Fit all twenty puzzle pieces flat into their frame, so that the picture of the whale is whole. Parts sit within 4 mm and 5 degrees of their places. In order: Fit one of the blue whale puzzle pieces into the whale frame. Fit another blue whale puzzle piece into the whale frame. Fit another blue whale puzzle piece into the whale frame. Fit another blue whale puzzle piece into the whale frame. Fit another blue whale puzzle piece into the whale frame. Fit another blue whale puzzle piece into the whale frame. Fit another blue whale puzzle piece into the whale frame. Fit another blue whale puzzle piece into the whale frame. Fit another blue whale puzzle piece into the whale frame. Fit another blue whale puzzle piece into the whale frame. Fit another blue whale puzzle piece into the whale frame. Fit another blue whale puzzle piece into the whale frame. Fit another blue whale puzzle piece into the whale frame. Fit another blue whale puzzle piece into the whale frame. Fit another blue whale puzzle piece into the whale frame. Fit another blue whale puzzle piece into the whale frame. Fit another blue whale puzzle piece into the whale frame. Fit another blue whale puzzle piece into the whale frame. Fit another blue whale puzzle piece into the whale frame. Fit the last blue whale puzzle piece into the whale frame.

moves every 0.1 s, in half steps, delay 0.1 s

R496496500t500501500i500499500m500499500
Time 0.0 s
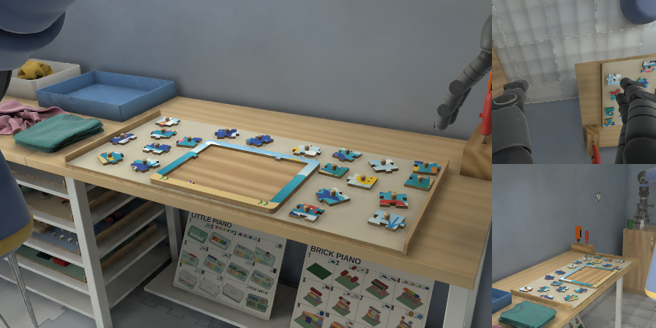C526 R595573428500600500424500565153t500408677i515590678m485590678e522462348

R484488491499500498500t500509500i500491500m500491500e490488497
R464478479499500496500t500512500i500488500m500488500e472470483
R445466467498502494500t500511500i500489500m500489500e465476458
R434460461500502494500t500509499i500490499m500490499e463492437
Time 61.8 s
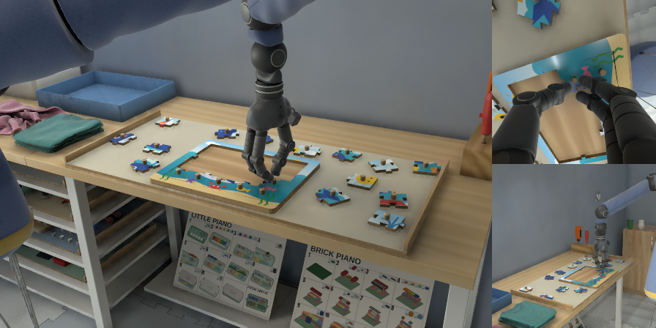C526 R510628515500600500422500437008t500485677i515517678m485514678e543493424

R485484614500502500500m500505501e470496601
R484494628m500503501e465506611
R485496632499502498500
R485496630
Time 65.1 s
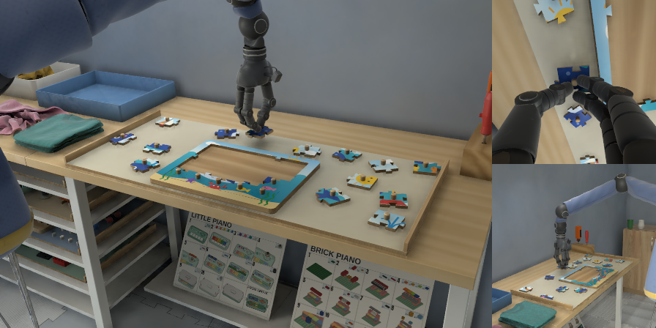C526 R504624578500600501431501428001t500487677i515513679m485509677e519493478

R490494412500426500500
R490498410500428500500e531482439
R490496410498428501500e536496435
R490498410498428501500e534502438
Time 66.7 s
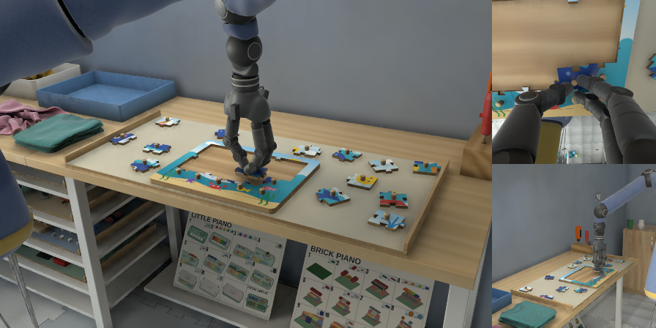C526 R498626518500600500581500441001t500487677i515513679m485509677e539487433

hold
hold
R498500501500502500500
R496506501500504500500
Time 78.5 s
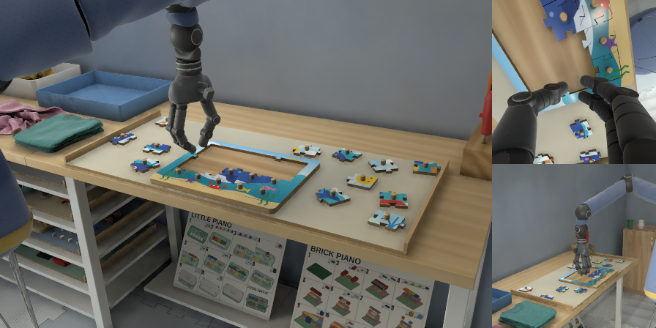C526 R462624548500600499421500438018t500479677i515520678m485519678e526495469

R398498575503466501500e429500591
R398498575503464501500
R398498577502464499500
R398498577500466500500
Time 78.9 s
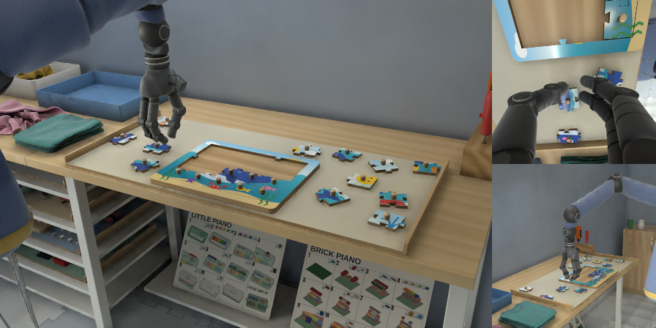C526 R441624565500600500440500420019t500479677i515520678m485520678e510495490

R398498575500466500500e412502578
R400498576503464501500e406500574
R402498573503466501500e406502567
R410506568502470499500
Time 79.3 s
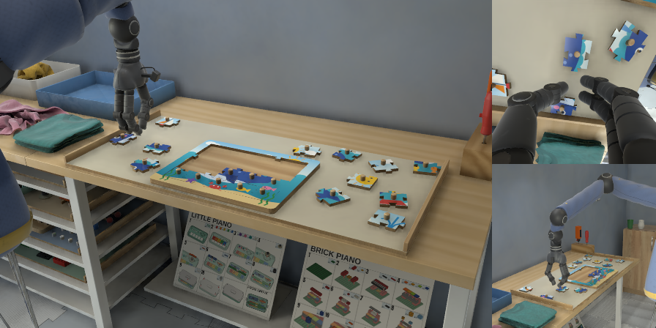C526 R422624580500600499460499408019t500479677i515520678m485520678e490495508

R424512559502474499500e427528551
R446518539503480501500e457536533
R471522519503490501500e477530519
R489512506e491518510
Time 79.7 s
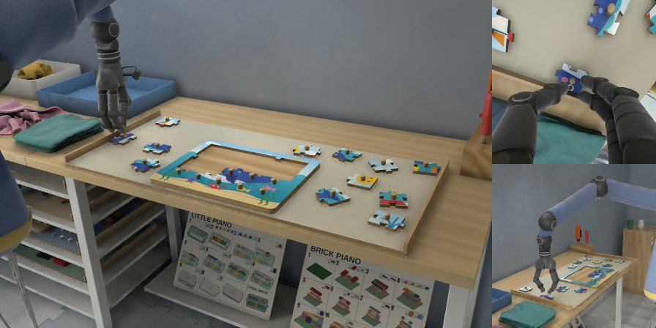C526 R405627593500600499480499402019t500479677i515520678m485520678e474499519

R496502501
hold
hold
R499498498500498500500
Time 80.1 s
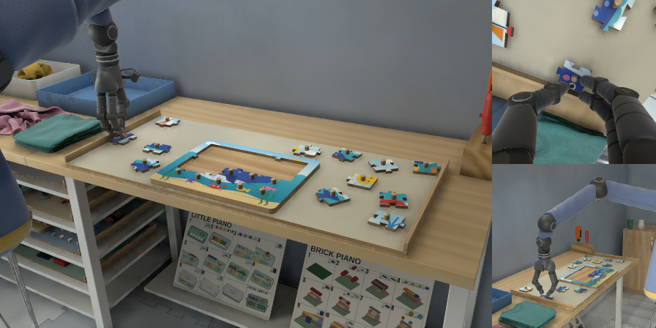C526 R404629594500600500481500402019t500479677i515520678m485520678e472500520

hold
R499502498t500506500i500495500m500495500
R500510500
R502516499t500506500i500495500m500495500
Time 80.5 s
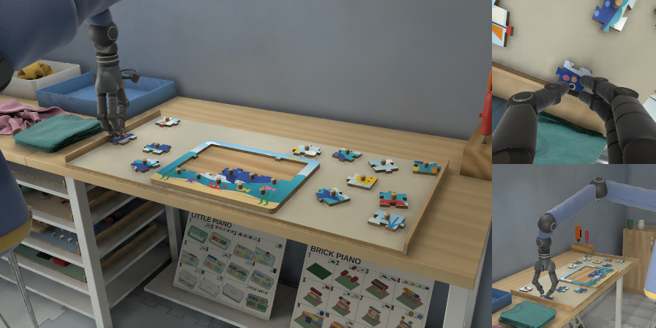C526 R405629594500600500481500402014t500481677i515518678m485518678e472501520

R500518500t500506500i500494500m500494500
R500514500t500506500i500494500m500495500
R499508498t500506500i500494500m500494500
Rt500500499i500499499m500494499
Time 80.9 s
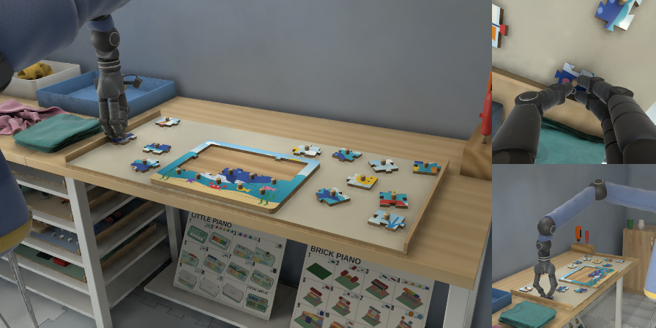C526 R405633594500600500481500402004t500487677i515514679m485512678e472503521

R499502498t500504498i500496498m500498499
Rt500505497i500495497
Rm500500499
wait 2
R497476499
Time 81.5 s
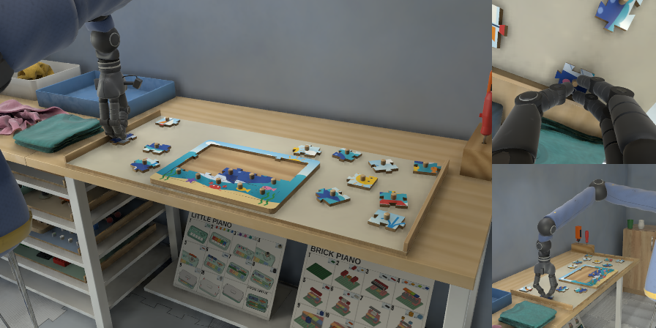C526 R405633594500600500481500402000t500488676i515514678m485508677e472503521

R502452495500504500500
R527446475500518500500
R555458452500536500500
R578476434500550500500e588496445
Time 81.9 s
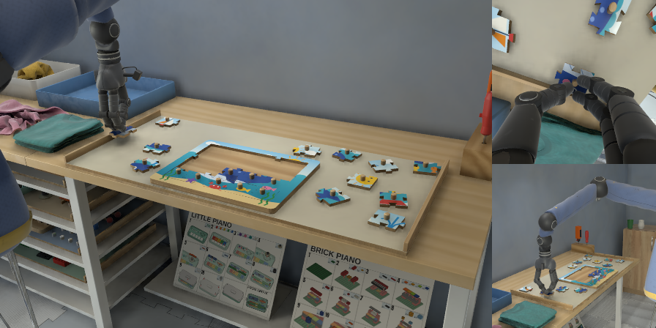C526 R407626592500600500476500403000t500488676i515514678m485508677e476499518

R591490425500558500500e598504436
R595496422498562501500e600514430
R595496422498562501500e594508426
R595498422498562501500e578480424
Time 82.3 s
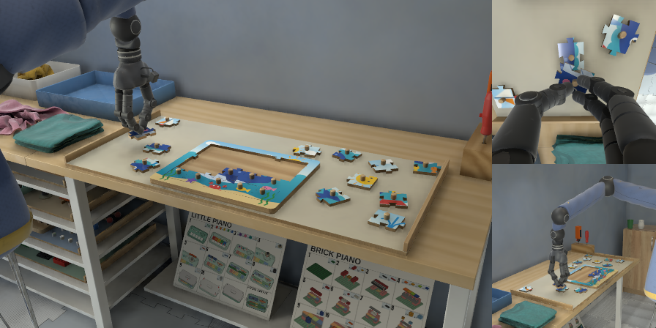C526 R426623577500600501438501421000t500488676i515514678m485508677e497499504

R593498422497562499500e576476418
R593498422497562499500e577498415
R595498422497562499500e581514410
R595498422498562501500e577516405
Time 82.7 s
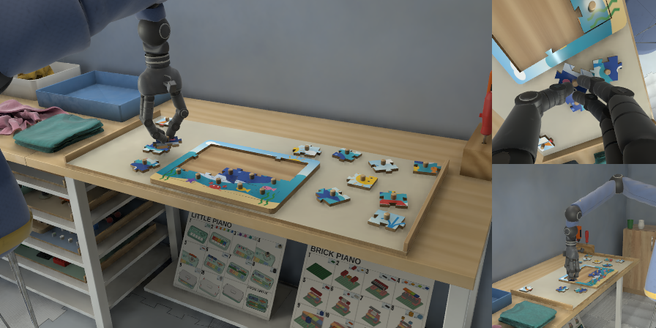C526 R444623561500600501412500452000t500488676i515514678m485508677e515496485

R593498424500562500500e569514404
R585502430499556498500e560516409
R571506439497548499500e548518422
R548512458497534499500e533518447
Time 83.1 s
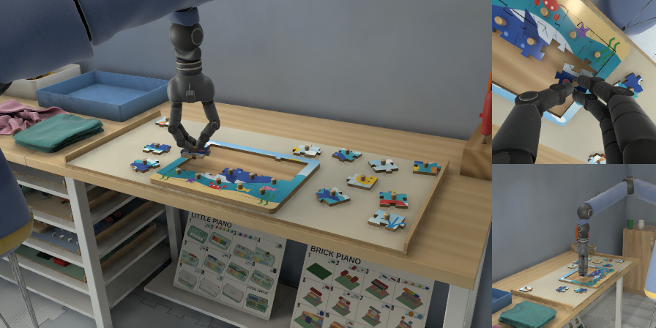C526 R467623542500600501400500502000t500488676i515514678m485508677e530499464

R527514475499520498500e520516469
R511508489499508498500
hold
R498498501
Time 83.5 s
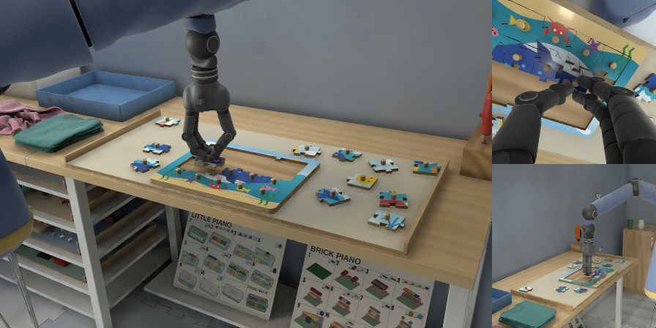C526 R475626536500600500402500520000t500488676i515514678m485508677e535502456

hold
hold
R497502499500502500500
R497506499500504500500
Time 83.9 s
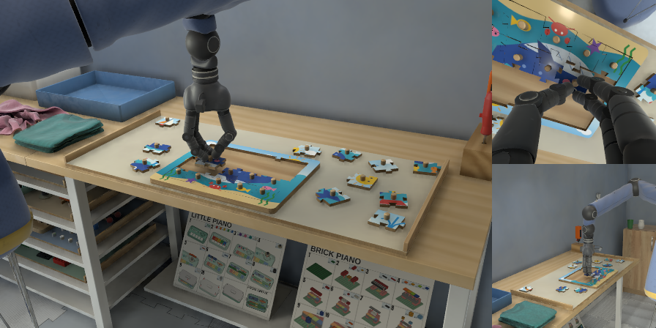C526 R475626536500600500402500520000t500488676i515514678m485508677e535502456

R497510499
R497510499500502500500
R498508501500502500500
R498506501
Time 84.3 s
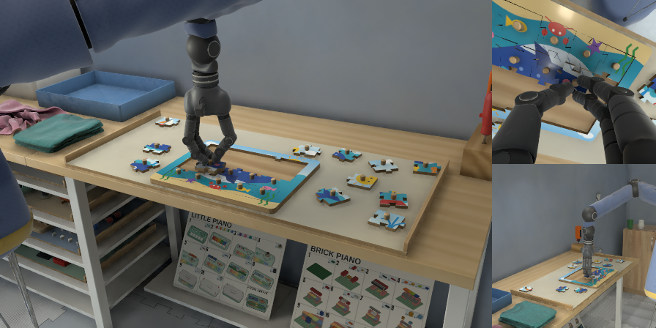C526 R475629536500600500402500522000t500488676i515514678m485508677e535504456

R496506500
R496506500
R497504499
R498506501
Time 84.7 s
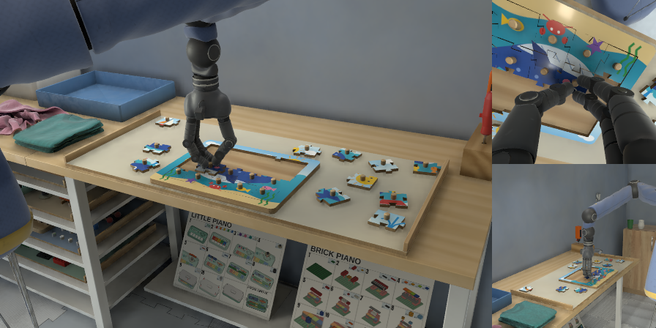C526 R475631536500600500403500522000t500488676i515514678m485508677e535505456

R498506501
R497506499
hold
hold
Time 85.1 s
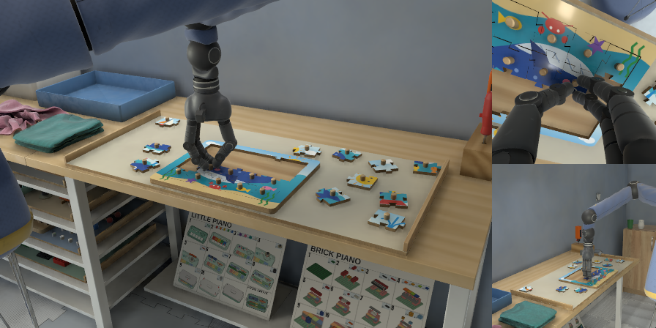C526 R475632536500600500403500522000t500488676i515514678m485508677e535506457

hold
Rt500498500i500502500m500502500
hold
hold
Rt500498500i500502500m500502500
Rm500502500
Rt500498500m500503501
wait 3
R497476499i500500501m500501500
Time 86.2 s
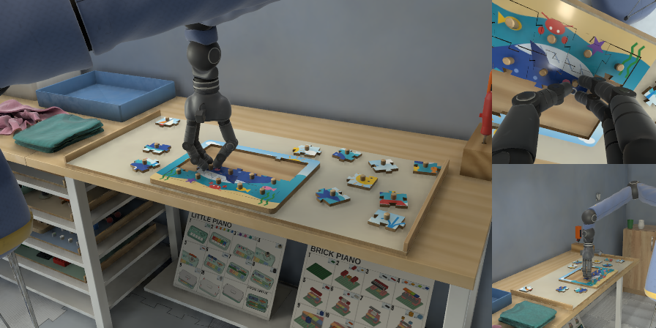C526 R475632536500600500403500522006t500486676i515516678m485512678e535506457

R504456500500498500500t500501500i500500501m500499500e500472487
R539456500500488500500t500495500i500504500m500507500
R578468498500478500500t500494500i500503499
R611484495500470500500
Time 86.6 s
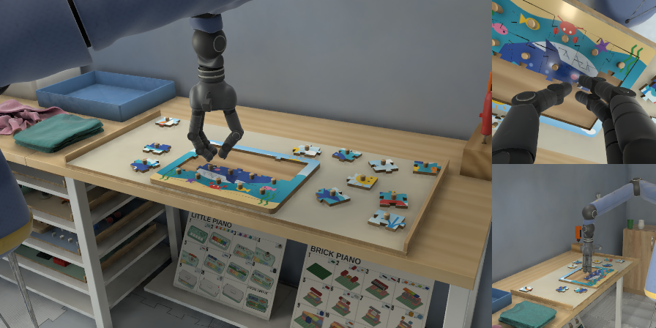C526 R481625536500600500401500516010t500484676i515517678m485515678e536501453

R627492497500466500500t500497501e521492441
R632498498499464498500i500501500e517492449
R630496498501464497500e514496456
R629496496501464497500e511496462
